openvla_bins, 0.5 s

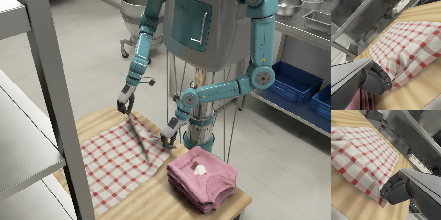R -171 6 1584, 8 74 67, -74 50 -46, 0, tips 15 47 122, 20 54 124, 4 55 124. L 23 140 1417, 7 73 68, 74 -50 46, 0, tips 16 -42 123, 21 -57 125, 4 -55 125. Base. Camera 1848, 0 -78 -62

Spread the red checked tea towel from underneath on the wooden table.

138 123 128 137 134 120 0 128 128 128 128 128 128 128 128 128 139 123 128 136 136 121 0 128 128 128 128 128 128 128 128 128 128 128 128
